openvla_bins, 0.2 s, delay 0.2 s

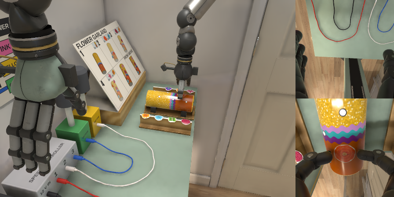R 145 -15 920, -1 88 47, 24 -46 86, 36, tips 0 -28 129, 23 103 129, 0 26 130, -23 103 129. L -159 59 380, 0 86 52, 25 -50 83, 126, tips 0 76 145, 23 -74 147, 0 -74 147, -23 -74 147. Base. Camera 556, 0 -85 -52

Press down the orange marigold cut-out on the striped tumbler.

129 125 127 128 128 128 82 128 128 128 128 128 128 128 128 128 128 128 128 128 128 128 128 128 128 255 128 128 128 128 128 128 128 128 128 128 128 128 128 128 128
